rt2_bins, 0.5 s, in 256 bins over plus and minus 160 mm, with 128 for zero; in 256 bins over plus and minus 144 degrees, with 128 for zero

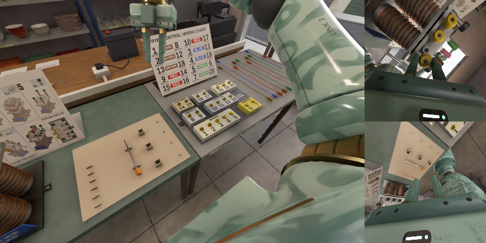R 532 -194 326, -28 27 -92, -70 -72 1, 30. L 448 471 198, 32 -93 -16, 47 1 88, 32. Base. Camera 149 -42 519, 54 -35 -76, -54 -84 0

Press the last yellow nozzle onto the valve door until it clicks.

0 128 128 128 128 128 128 185 136 123 124 128 128 128 253 128 128 128
